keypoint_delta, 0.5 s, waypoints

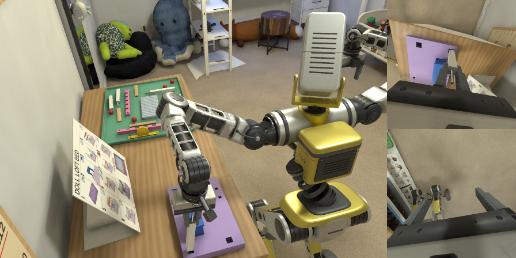R 630 693 1235, 0 100 0, 97 0 24, 110. L -62 727 538, -13 99 3, -96 -12 -24, 19. Base. Camera 913, -5 60 80, 100 8 0

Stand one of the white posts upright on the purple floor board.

L501515495508500509491498504 B501500500
